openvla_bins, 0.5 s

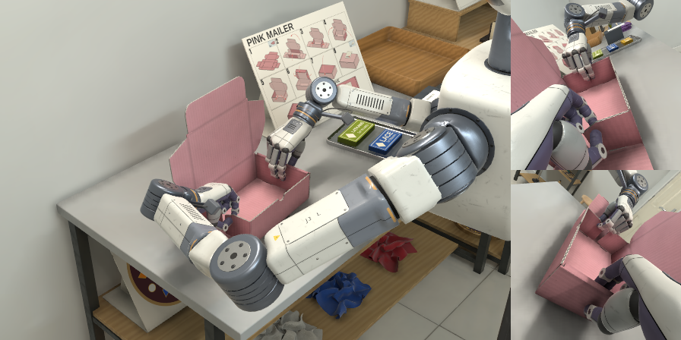R 67 11 1688, -19 89 41, -65 20 -74, 5, tips 15 35 123, 22 54 123, 6 56 124, -11 48 62, -22 42 51. L -49 113 1529, 40 66 64, -42 75 -51, 0, tips 18 -37 104, 19 -51 109, 6 -45 63, -11 -43 56, -22 -42 51. Base. Camera 967, 0 -84 -54

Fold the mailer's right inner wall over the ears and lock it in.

128 129 129 139 134 120 0 127 122 132 129 131 130 129 130 130 129 127 128 128 128 128 128 128 128 128 128 128 0 127 132 131 127 125 131 128 128 128 128 128 128 128 128 128 128 128 128
